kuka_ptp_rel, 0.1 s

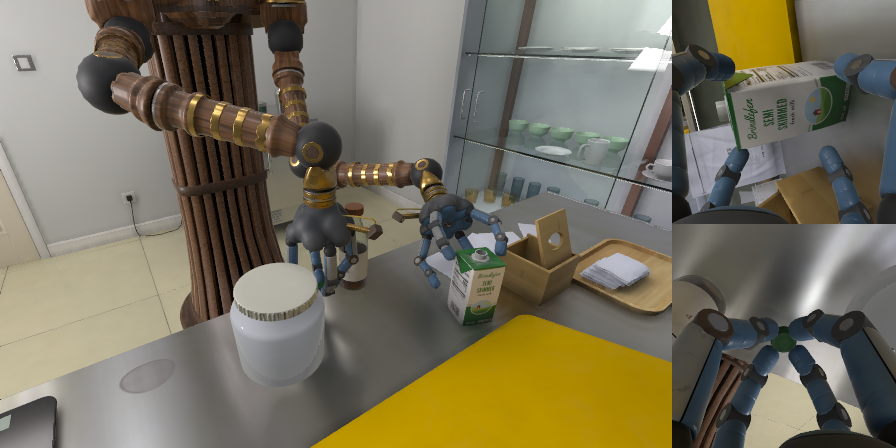R joints 17 82 -100 62 -93 77 -29, 833 -71 64, 1 0 -100, -26 -97 0, 22, tips 0 -21 178, 20 0 178, 0 20 178, -21 0 178. L joints -24 35 47 77 30 -58 -15, 975 189 90, 84 -40 -37, -54 -53 -66, 126, tips 0 73 179, 72 0 179, 0 -72 179, -72 0 179. Torso joints 379. Camera 1351 -370 508, -75 48 -46, 54 84 -1

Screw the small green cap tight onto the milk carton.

R: PTP_REL {A1 0.37, A2 1.42, A3 0.69, A4 0.99, A5 0.81, A6 1.26, A7 0.40}
R: GRIP(7.3)
L: PTP_REL {A1 0.51, A2 0.80, A3 -0.28, A4 -2.11, A5 0.05, A6 1.17, A7 -0.81}
L: GRIP(126.5)
